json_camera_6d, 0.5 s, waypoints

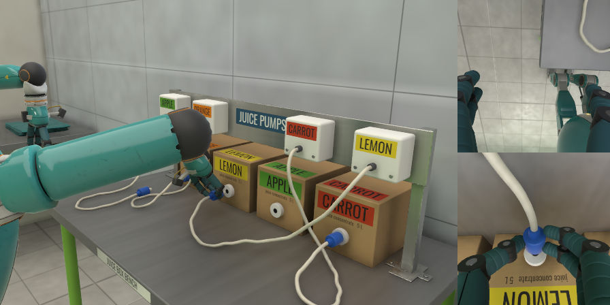R -41 114 1136, 39 72 57, -68 -20 71, 19, tips 0 -18 144, 12 20 147, -12 18 146. L -563 3 1212, -1 96 27, 66 21 -72, 126, tips 0 75 145, 12 -74 147, -12 -74 147. Base. Camera 469, 1 -96 -27
{"right": {"position": [-0.041, 0.114, 1.136], "rotation": [-0.620, 0.667, -0.414, -0.681, -0.195, 0.706], "gripper": 0.019, "thumb": [0.000, -0.018, 0.144], "index": [0.012, 0.020, 0.147], "middle": [-0.012, 0.018, 0.146]}, "left": {"position": [-0.563, 0.003, 1.212], "rotation": [0.750, -0.169, 0.639, 0.661, 0.212, -0.720], "gripper": 0.126, "thumb": [0.000, 0.075, 0.145], "index": [0.012, -0.074, 0.147], "middle": [-0.012, -0.074, 0.147]}, "base": [0.000, 0.000, 0.000]}

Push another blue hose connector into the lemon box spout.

{"right": {"position": [-0.030, 0.110, 1.147], "rotation": [-0.623, 0.668, -0.407, -0.679, -0.204, 0.705], "gripper": 0.004, "thumb": [0.000, 0.005, 0.133], "index": [0.012, -0.002, 0.138], "middle": [-0.012, -0.001, 0.139]}, "left": {"position": [-0.563, 0.003, 1.212], "rotation": [0.750, -0.169, 0.639, 0.661, 0.211, -0.720], "gripper": 0.126, "thumb": [0.000, 0.075, 0.145], "index": [0.012, -0.074, 0.147], "middle": [-0.012, -0.074, 0.147]}, "base": [0.000, 0.000, 0.000]}
